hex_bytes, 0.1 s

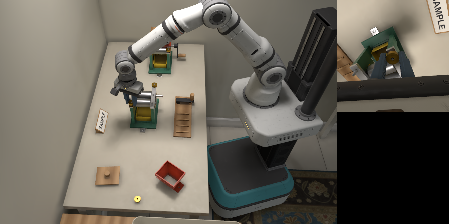R -163 998 873, 1 100 0, -91 1 41, 24. Base. Camera 1142, 0 77 63, 100 1 0

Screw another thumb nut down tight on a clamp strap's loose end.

8008008008047FCAC5FF8800800800
